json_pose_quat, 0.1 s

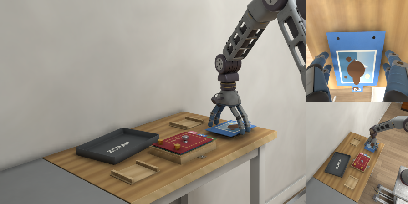R 785 -169 26, 0 0 -100, 100 -3 0, 126, tips 18 -77 145, 18 77 145, -18 76 145, -18 -77 145. Base. Camera -68 998 492, 72 -65 -24, -68 -73 -6
{"arm": {"position": [0.785, -0.169, 0.026], "rotation": [0.000, -0.719, -0.695, -0.001], "gripper": 0.126, "thumb": [0.018, -0.077, 0.145], "index": [0.018, 0.077, 0.145], "middle": [-0.018, 0.076, 0.145], "ring": [-0.018, -0.077, 0.145]}, "base": [0.000, 0.000, 0.000]}

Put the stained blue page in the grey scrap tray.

{"arm": {"position": [0.785, -0.169, 0.022], "thumb": [0.018, -0.076, 0.145], "middle": [-0.018, 0.077, 0.145]}}
